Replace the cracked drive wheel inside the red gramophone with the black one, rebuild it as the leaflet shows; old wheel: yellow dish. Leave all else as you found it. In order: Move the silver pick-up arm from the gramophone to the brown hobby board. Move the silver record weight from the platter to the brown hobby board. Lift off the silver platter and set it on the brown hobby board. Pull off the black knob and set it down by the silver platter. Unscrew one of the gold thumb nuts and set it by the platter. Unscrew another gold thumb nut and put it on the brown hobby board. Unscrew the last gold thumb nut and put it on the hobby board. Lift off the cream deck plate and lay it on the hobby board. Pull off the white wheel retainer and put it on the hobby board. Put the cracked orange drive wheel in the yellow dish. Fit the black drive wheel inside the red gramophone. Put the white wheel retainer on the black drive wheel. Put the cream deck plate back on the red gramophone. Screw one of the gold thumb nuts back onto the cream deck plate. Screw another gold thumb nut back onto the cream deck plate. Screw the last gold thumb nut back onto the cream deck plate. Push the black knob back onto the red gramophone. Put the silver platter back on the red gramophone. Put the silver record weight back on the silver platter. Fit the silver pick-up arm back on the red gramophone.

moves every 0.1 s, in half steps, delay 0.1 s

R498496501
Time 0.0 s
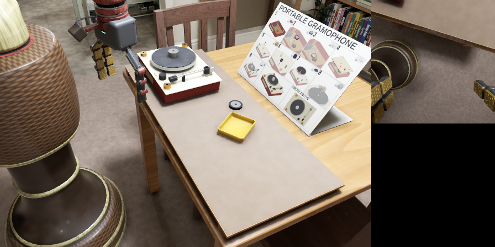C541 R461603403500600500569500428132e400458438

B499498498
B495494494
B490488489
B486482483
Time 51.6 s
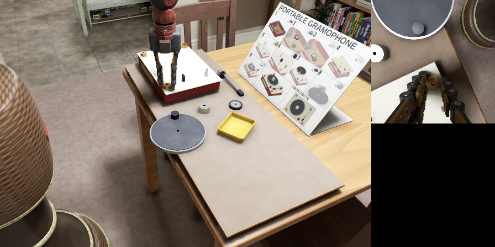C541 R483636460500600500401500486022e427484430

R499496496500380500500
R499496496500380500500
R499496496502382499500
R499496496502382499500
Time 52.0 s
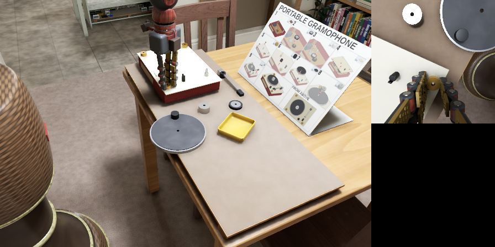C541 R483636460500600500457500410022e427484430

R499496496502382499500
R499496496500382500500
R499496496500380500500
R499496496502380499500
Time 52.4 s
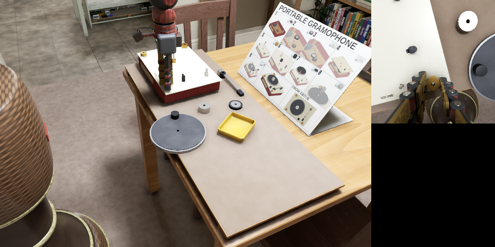C541 R483636460500600500531500405022e427484430

R499496496502382499500
R499496496500382500500
R499496496500382500500
R499496498500382500500
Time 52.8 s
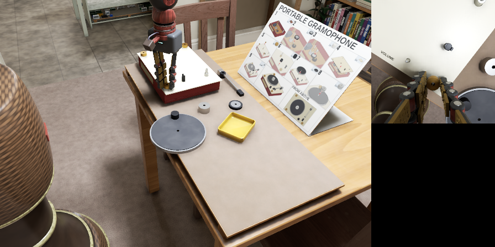C541 R483636460500600500593500463022e427484430

R499496498500382500500
R499496498500382500500
R499496498500382500500
R499496498502380499500
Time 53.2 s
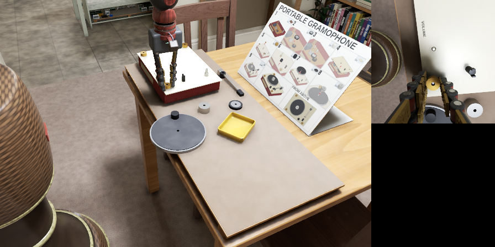C541 R483636460500600500588500547022e427484430

R499496498502380499500
R499496498502382499500
R499496498502382499500
R499496498502390499510
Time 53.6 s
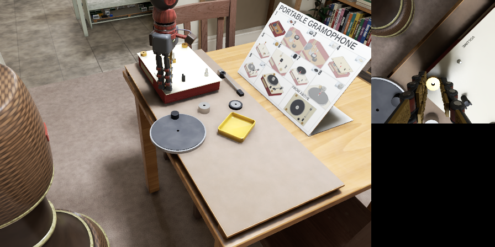C541 R483636460500600500520500598022e427484430

R499496496502430499508
R499496496502474499500
hold
hold
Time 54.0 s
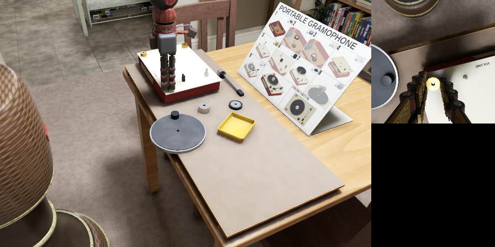C541 R483636460500600500478500598022e427484430

hold
hold
hold
R498498499
hold
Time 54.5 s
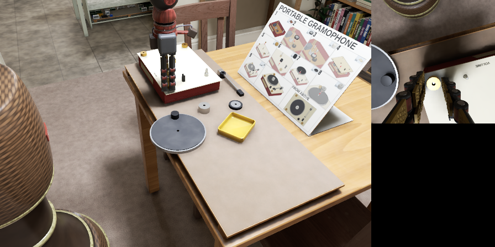C541 R483636460500600500479500598031e427484430

hold
hold
R499496498500550500500
R499496496500598500500
